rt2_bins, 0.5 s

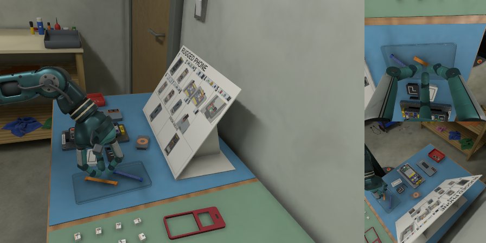R 407 -201 48, 7 -7 -100, -65 76 -10, 10, tips 0 -17 151, 10 6 151, -10 6 151. Base. Camera 192 -693 498, 61 62 -49, 75 -66 9

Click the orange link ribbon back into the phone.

0 128 128 125 128 128 128 229 128 130 128 128 128 128 128 128 127 128 128 128
